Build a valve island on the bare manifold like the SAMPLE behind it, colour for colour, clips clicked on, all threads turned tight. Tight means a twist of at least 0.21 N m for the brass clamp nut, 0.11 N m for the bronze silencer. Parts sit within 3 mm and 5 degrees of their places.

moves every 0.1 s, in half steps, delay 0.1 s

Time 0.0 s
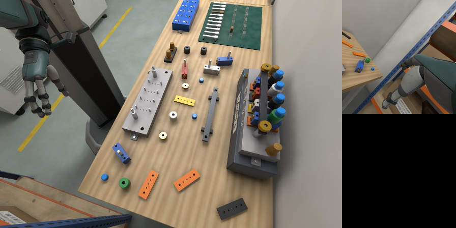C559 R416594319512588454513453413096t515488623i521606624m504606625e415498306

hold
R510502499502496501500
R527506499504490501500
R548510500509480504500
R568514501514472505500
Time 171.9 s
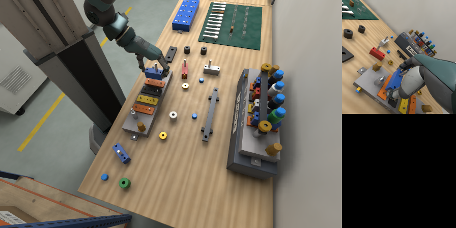C559 R481612361500600500596500471062t515508624i521585626m504585625e490480355

hold
hold
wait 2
R498500499
R498506499500500498500
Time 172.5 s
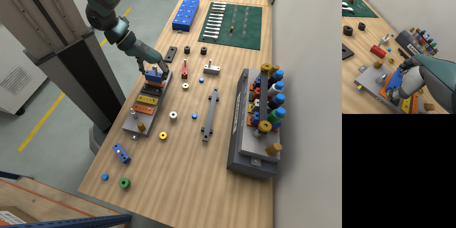C559 R481613361500600500596500471062t515508624i521585626m504585625e490481354

R498510500
R500510500
R500510500
R500510500
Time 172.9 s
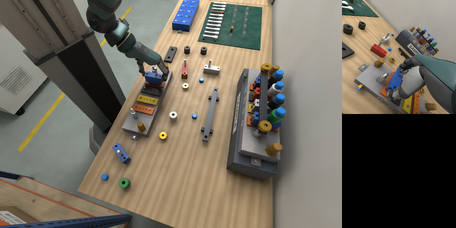C559 R481615361501600499596499471062t515508624i521585626m504585625e490484354

R500510500
R500510498
R498508499
hold
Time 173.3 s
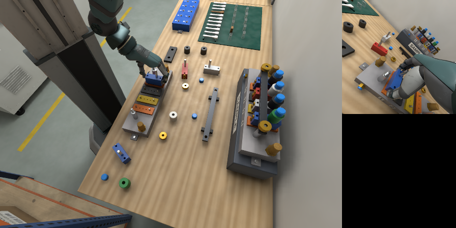C559 R481617361501600499596499471062t515508624i521585626m504585625e490486354

R500500500
hold
hold
Rt500507500i500495500m500497500
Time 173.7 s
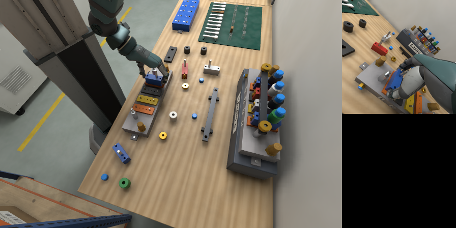C559 R481617361501600499596499471062t515508624i521585626m504585625e490486354

Rt500501500i500500501m500500501
Rt500498500i500502500m500502500
Rt500496500i500504500m500504500
R500502500t500492500i500508499m500508499
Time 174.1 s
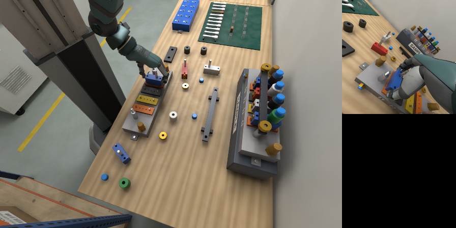C559 R481617361501600499596499471067t515505624i521588626m504588626e490486354

Rm500506500
Rt500496500i500504500
Rm500501500
hold
Rt500501500
R500488500
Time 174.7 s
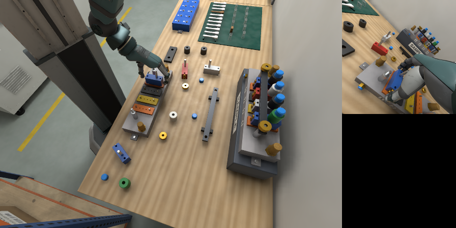C559 R481617361501600499596499471080t515499624i521594626m504594625e490486354

R500466500
R498442492500502500500
R495422481500506498500
R489430457500516498500
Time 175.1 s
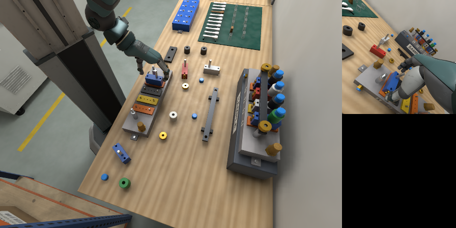C559 R481609360501600499595499470079t515500624i521594626m504594625e488475353

R482462428499528496500
R477490407497536495500
R476500397497538495500
R476500395497536497500
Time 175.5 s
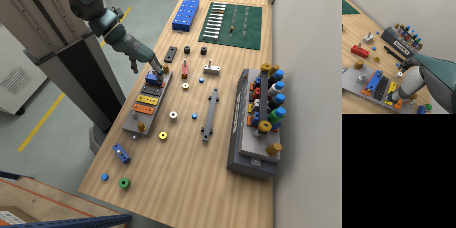C559 R477602345504600498587495451079t515500624i521594626m504594625e479470336

R473500393497536497500
R471500392495536495500
R472502388495534495500
R472510389495530495500
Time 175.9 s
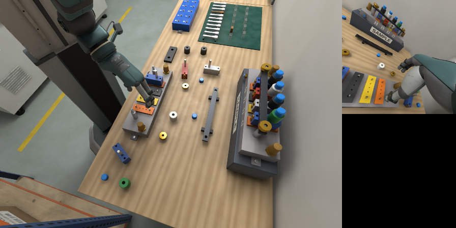C559 R472602323506600494571492431079t515500624i521594626m504594625e466469320

R473522393495528497500
R472532398495526497500
R473534402495522497500
R477530417495518497500
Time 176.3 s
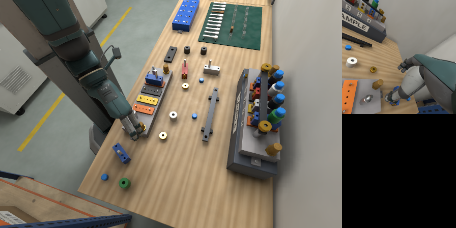C559 R467608298507599489554487417079t515500624i521594626m504594625e455473309

R482522438496512499500
R488514462498508499500
hold
hold
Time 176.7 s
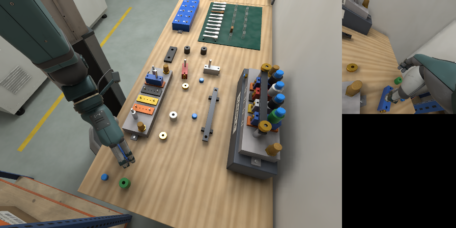C559 R465611289508599488549485414079t515500624i521594626m504594625e451476306

hold
hold
hold
R500520500
R498540500
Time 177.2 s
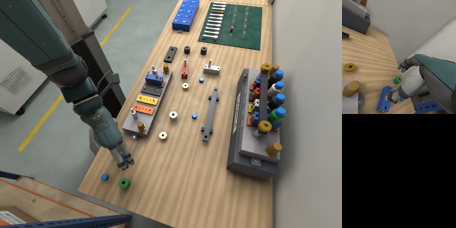C559 R464612289508599487549485414079t515500624i521594626m504594625e451477306

R498554499
R498554499
R494546500500502500500
R489534497
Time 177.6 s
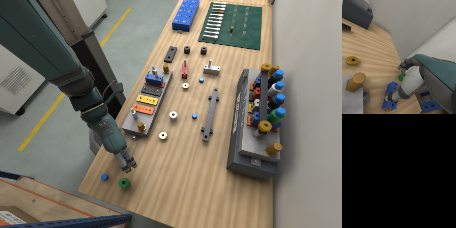C559 R464622289507599487549485414079t515500624i521594626m504594625e451488304

R480518493500506500500
R475506492500506500500
R482500494500504500500
R493496498
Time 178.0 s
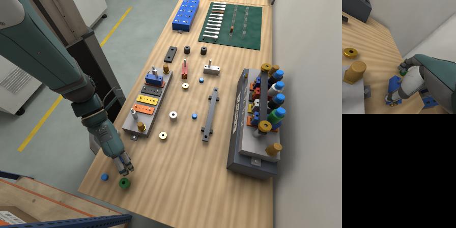C559 R460625288507599487545485412079t515500624i521594626m504594625e448491303

R502482501499496502500
R505468505498492507500
R501468506497484513500
R496472509497478521500
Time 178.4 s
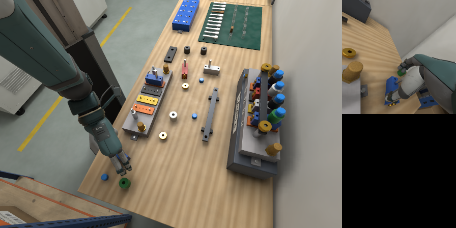C559 R460621288504599486549486414079t515500624i521594626m504594625e448485303

R492476510496474524500
R492476510496472524500
R492478510496472524500
R492480508495474522500
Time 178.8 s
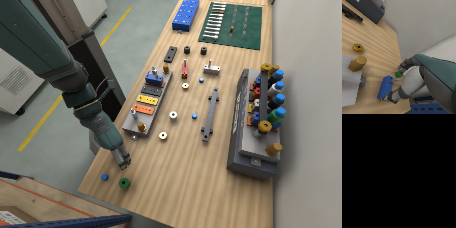C559 R458616290490598482566493425079t515500624i521594626m504594625e449478305

R493484506496480517500
R495488503499486513500
R497494503
R500498502500498502500
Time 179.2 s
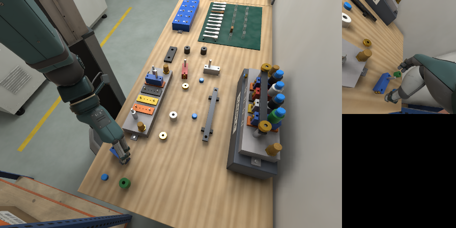C559 R456613291481596479576500435079t515500624i521594626m504594625e449474305

hold
hold
hold
R500514500498498500500
R500526500
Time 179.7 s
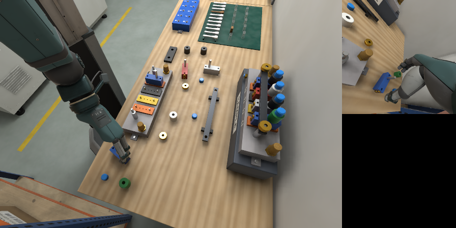C559 R457613291481596478576500435079t515500624i521594626m504594625e449475305

R500534500499498502500
R500536500499496502500
R500536502
R500534502496496501500
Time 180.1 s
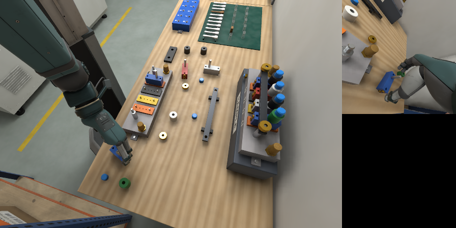C559 R456620291481595477578500437079t515500624i521594626m504594625e450483304

R500532502
R500530500498498500500
R500518500
hold
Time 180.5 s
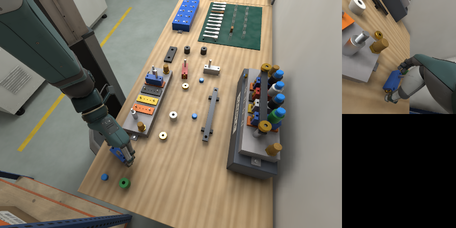C559 R457627291481595475579500438079t515500624i521594626m504594625e450489304

R500500502
hold
Rt500505500i500496500m500495500
hold
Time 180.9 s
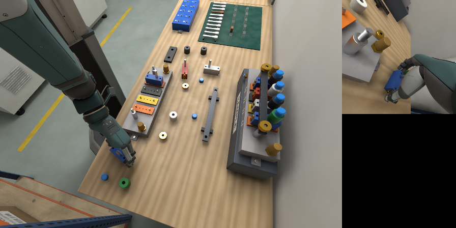C559 R457627292481595475579500438077t515501624i521593626m504593625e450489304

Rt500505500m500495500
Rt500505500i500497500m500495500
Rt500505500i500496500m500495500
Rt500505500m500495500
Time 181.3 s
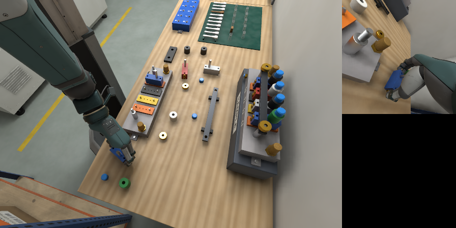C559 R457627292481595475579500438065t515507624i521588626m504586625e450489304

Rt500499500i500496500m500500499
Ri500496500
Rt500501500i500501500
Rt500508500i500499500m500498500
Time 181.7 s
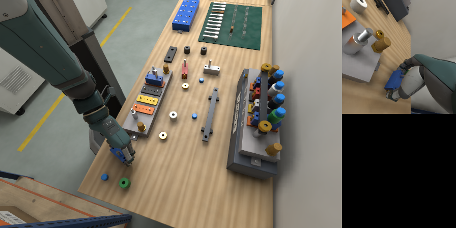C559 R457627292481595475579500438066t515506624i521587626m504587625e450489304

Rt500513500i500496500m500496501
Rt500514499i500492499m500494500
Ri500491500
Rt500513499m500493499
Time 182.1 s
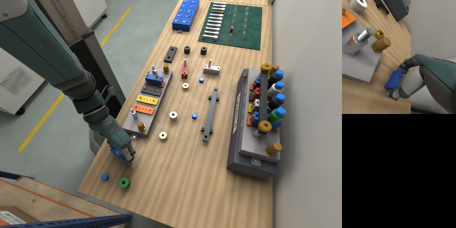C559 R457627292481595475579500438062t515508624i521586625m504586625e450489304

hold
hold
R500482502500498502500
R504462507
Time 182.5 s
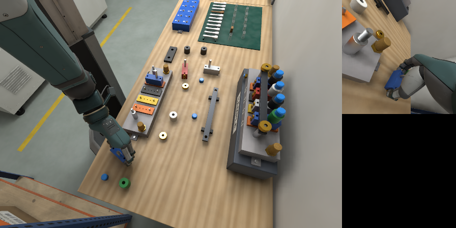C559 R457626292480595475579500439062t515508624i521586626m504586625e451488304

R511444528500494500500
R519434553500490498500
R525428566501486498500
R528426569502484500500
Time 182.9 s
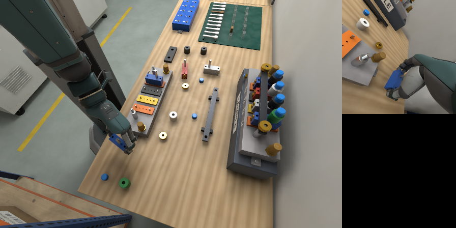C559 R460612301483595474583499444062t515508624i521586626m504586625e456476309

R528428571502482500500
R530436577501480498500
R534452584501476498500
R535474588502474500500
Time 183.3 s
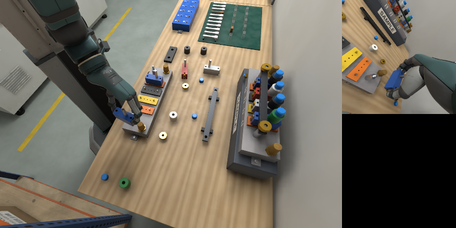C559 R467599319489595472592499460062t515508624i521586626m504586625e464464320

R531512581504476499500
R527546565501480498500
R516560539501488498500
R509554518502494500500
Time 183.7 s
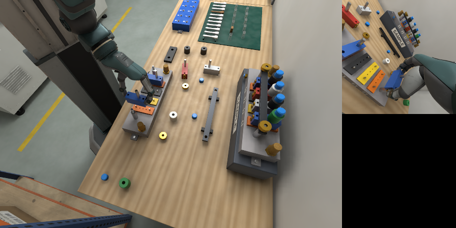C559 R472606330493596472596499471062t515508624i521586626m504586625e475474328

R504542507
R501530504
R500516502
hold
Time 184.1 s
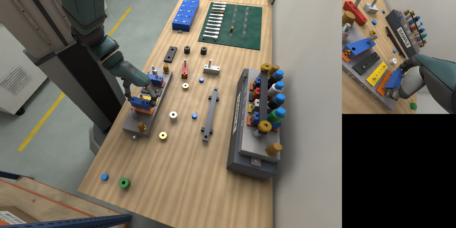C559 R472613331493596473596499471062t515508624i521586626m504586625e477481328

R498500500
hold
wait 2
R500500500
R498504500496498499500
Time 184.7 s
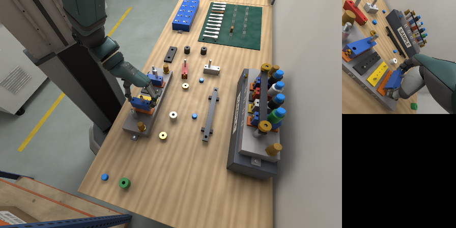C559 R472613331493596473596499471062t515508624i521586626m504586625e477481328

R497508503496496499500
R497510503
R500512500
R500512498
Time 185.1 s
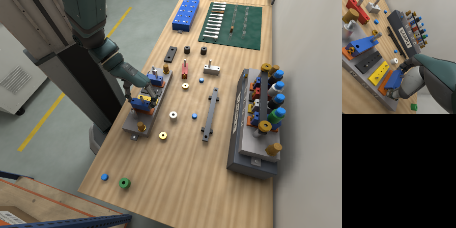C559 R472615331494595471596498473062t515508624i521586626m504586625e477485328

R500510500
R500510500
R500508500
hold
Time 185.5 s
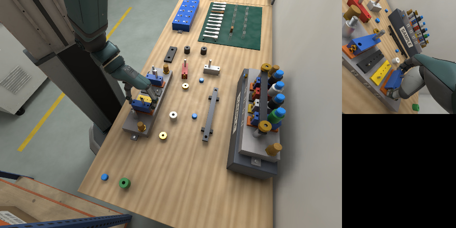C559 R472617331494595471596498473062t515508624i521586626m504586625e477487328

hold
R500502500t500510500i499494500m500495500
Rt500503500i500498500m500498500
Rt500499500i500501500m500501500
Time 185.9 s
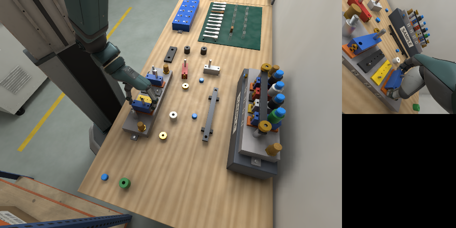C559 R472617331494595471596498473063t515508624i521586626m504586625e477487328

Rt500497500i500503500m500503500
Rt500495500i500505500m500505500
Rt500491500i500508500m500508500
Rt500494500i500505500m500505500
Rt500497500
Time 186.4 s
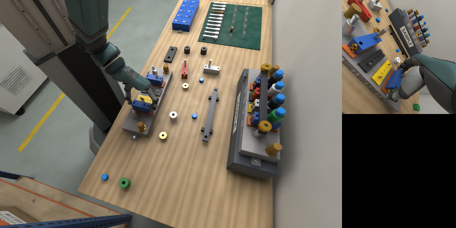C559 R472618331494595471596498473078t515501624i521593626m504593625e477487328

hold
hold
R500496500
R500478500
R500458502
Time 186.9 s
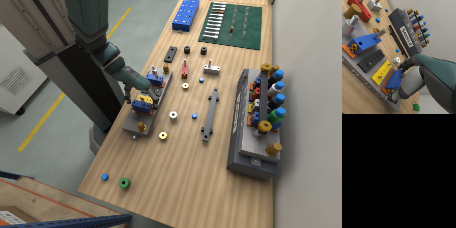C559 R472616331494595471596498473080t515499624i521594626m504594625e477485328

R512438507500496498500
R529434517501494498500
R556458533505488495500
R578488546509484494500
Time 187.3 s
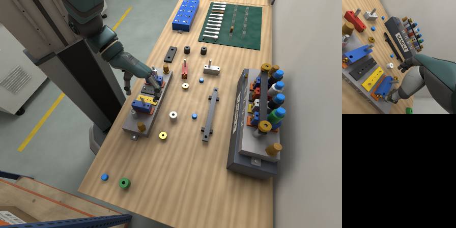C559 R480604336498596472598496479080t515499624i521594626m504594625e479472334

R589506552508484492500
R590508554510486491500
R588510556511488493500
R591508558511488493500
